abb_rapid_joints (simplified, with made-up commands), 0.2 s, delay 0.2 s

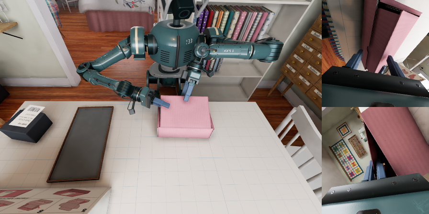R joints 48 62 -53 123 108 -21 -107, 451 -81 105, 41 90 -16, -34 -2 -94, 9. L joints 109 31 -90 126 78 -74 2, 402 8 114, 47 -29 -83, 86 -6 51, 70. Torso joints 266. Base. Camera 892 -151 584, -67 7 -74, 7 100 3
T_ROB_R: MoveAbsJ [47.6,62.4,-53.5,123.4,107.8,-20.9,-107.1], v10, fine, tool0;
T_ROB_R: g_MoveTo 8.7;
T_ROB_L: MoveAbsJ [108.9,30.5,-90.1,126.1,77.7,-74.0,2.1], v10, fine, tool0;
T_ROB_L: g_MoveTo 70.2;
Set_torso [265.9];
Set_base [0.0,0.0,0.0];

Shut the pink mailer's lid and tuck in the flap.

T_ROB_R: MoveAbsJ [47.4,62.4,-53.2,123.3,108.3,-21.4,-107.6], v10, fine, tool0;
T_ROB_R: g_MoveTo 21.9;
T_ROB_L: MoveAbsJ [108.9,30.6,-90.0,126.5,77.8,-74.1,2.4], v10, fine, tool0;
